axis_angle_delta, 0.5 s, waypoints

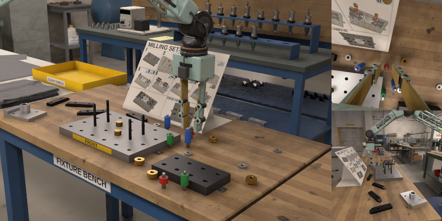R 1005 -159 909, 0 0 -100, 0 -100 0, 42. Camera -124 -1056 1436, 70 63 -32, 67 -74 1

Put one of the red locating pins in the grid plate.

position: 0.0 0.0 -1.3; rotation: -0.54 -0.84 -0.07 0.2
